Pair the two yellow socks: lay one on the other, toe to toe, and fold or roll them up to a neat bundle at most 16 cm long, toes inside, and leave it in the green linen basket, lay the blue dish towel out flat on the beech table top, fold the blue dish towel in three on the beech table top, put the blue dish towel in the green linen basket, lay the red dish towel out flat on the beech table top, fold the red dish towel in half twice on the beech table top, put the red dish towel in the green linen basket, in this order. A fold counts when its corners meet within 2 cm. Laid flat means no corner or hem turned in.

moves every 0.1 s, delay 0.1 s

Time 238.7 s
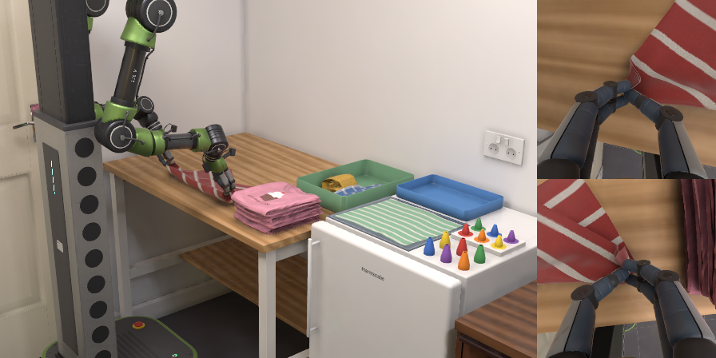C519 R459730866533593518560494420000t500495644i512504646m488503646e381657797 L397731946514591539563522425000t500505643i512497646m488497646e319657879

L487510490503499505500
hold
hold
hold
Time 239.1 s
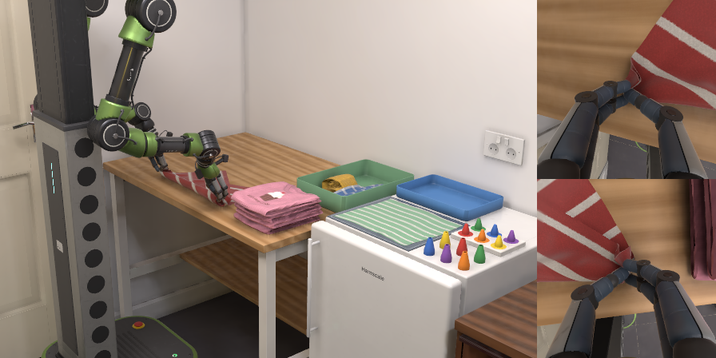C519 R456733863533593517560493420000t500495644i512504646m488503646e379656795 L394733944510591541562527427000t500505643i512497646m488497646e316656878

L500500500500500500500
hold
Rt500526483i500480489m500480488
Rt500510493i500494496m500494495
Rt500491500i500511500m500511500
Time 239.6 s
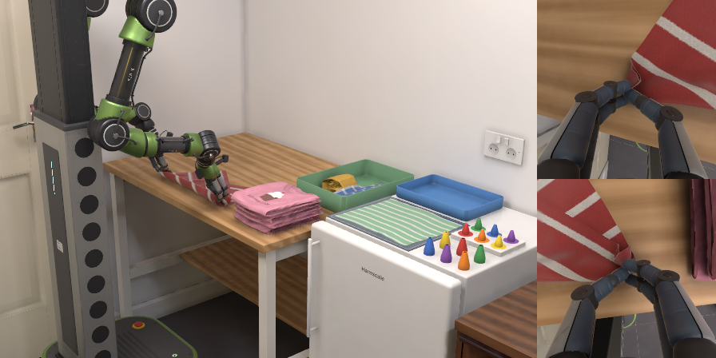C519 R456733863533593517560493420000t500494644i512504646m488504646e379656795 L394733944510591541562527427000t500505643i512497646m488497646e316656878

Rt500484501i500517501m500517501
Rt500481502i500519501m500519501
Rt500488502i500512502m500512501
Ri500504500m500505500
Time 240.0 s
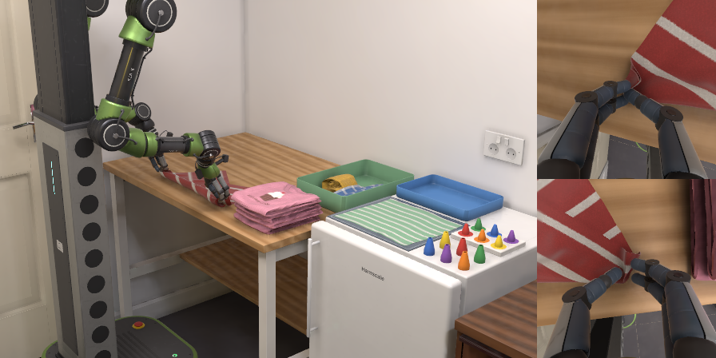C519 R456733863533593517560493420023t500479645i512520646m488519647e379656795 L394733944510591541562527427000t500505643i512497646m488497646e316656878

Rt500501500
Rt500501500i500499500m500499500
hold
R500499499
R502497497
R505486500499500501500
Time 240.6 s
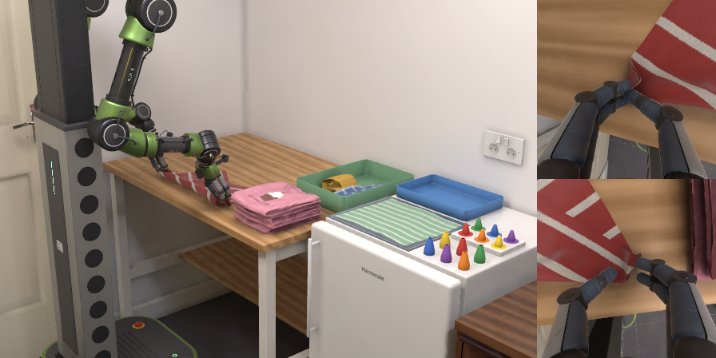C519 R456733863533593517560493420026t500478646i512521647m488521647e378656795 L394733944510591541562527427000t500505643i512497646m488497646e316656878

R508468507497500504500
R508459523496500505500
R503463541498502505500
R497473556501503503500
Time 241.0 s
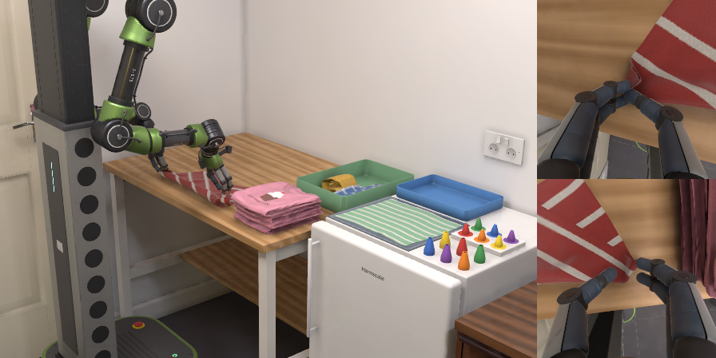C519 R458722868529595514560493420026t500478646i512521647m488521647e384658796 L394733944510591541562527427000t500505643i512497646m488497646e316656878

R491482566503504502500
R489486569504504501500
R487489571505504500500
R487490571505503500500
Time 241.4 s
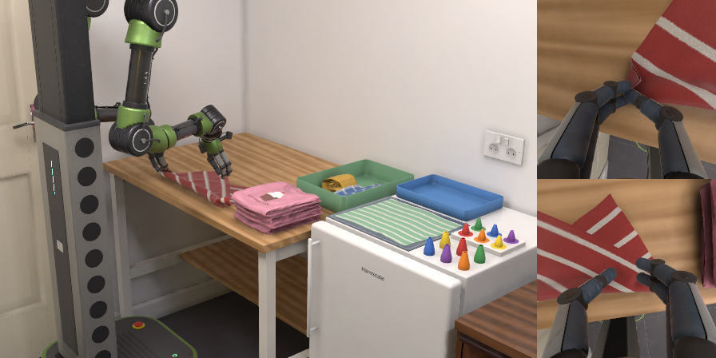C519 R455717890529595515556496417026t500478646i512521647m488521647e398661798 L394733944510591541562527427000t500505643i512497646m488497646e316656878

R487490571505503500500
R487490571505503501500
R487490570505504501500
R487490570505504501500
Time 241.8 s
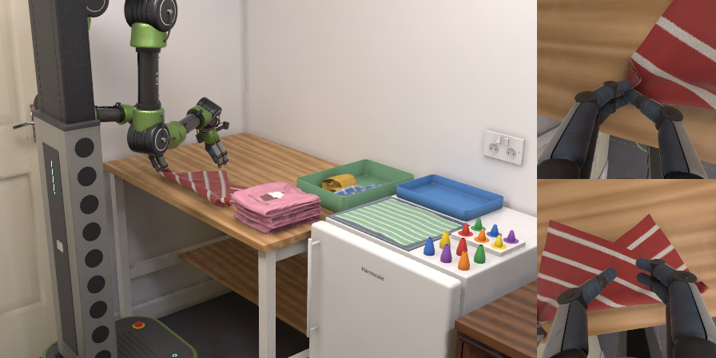C519 R451714916529594519552501415026t500478646i512521647m488521647e408664809 L394733944510591541562527427000t500505643i512497646m488497646e316656878

R487489570505504500500
R487489570505503500500
R487489570504503500500
R489491558504503500500
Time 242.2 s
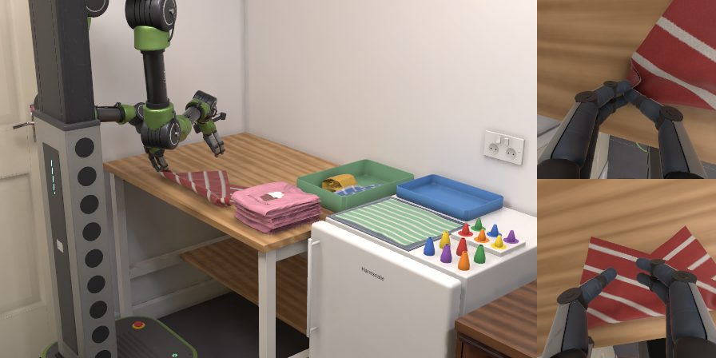C519 R448711936530593521549504413026t500478646i512521647m488521647e415664826 L394733944510591541562527427000t500505643i512497646m488497646e316656878

R493493537
hold
R498498504
hold
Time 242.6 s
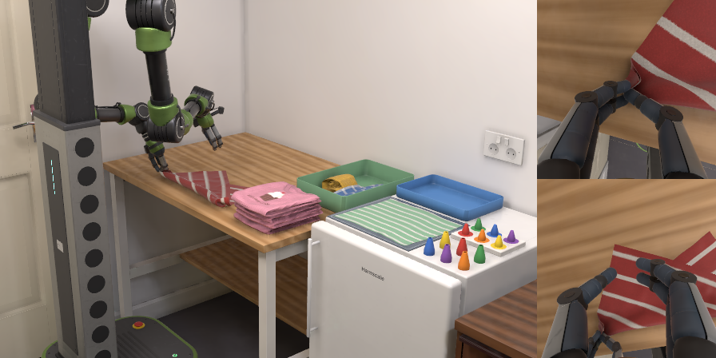C519 R446710945530593522547506412026t500478646i512521647m488521647e416663834 L394733944510591541562527427000t500505643i512497646m488497646e316656878

hold
hold
hold
R501511504495492504500t500499500i500501500m500501500
R502522508490484508500
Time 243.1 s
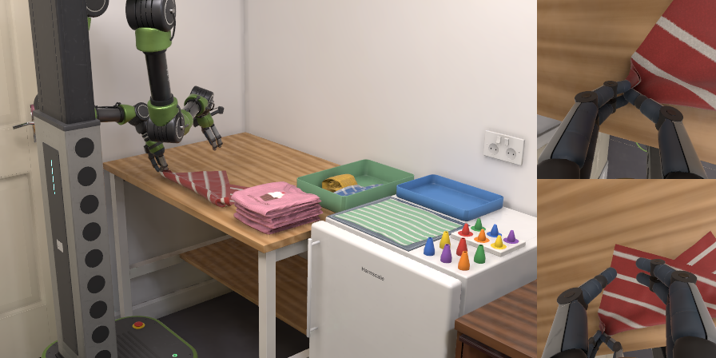C519 R446710945530593523548506412026t500478646i512521647m488521647e416663834 L394733944510591541562527427000t500505643i512497646m488497646e316656878

R504530512487478511500
R504532514486476512500
R504533514485475512500
R503532514485476512500
